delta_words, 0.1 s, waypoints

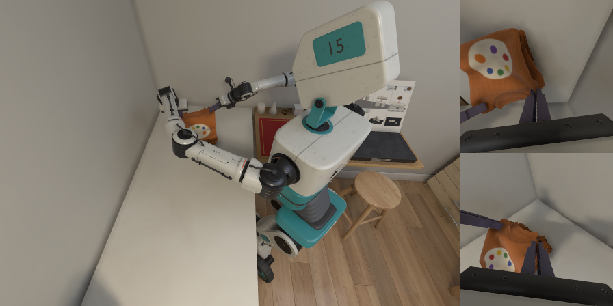R -91 754 953, -67 69 28, 65 35 68, 6. L -259 755 898, 1 86 51, -100 6 -8, 4. Base. Camera 1675, 1 77 64, 100 -1 0

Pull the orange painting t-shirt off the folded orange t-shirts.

R right 2 up 2 near 3 tipaway 2 ccw 1 tipright 1 open 1 L right 1 up 3 near 3 cw 3 tipleft 1 close 4 B500500500
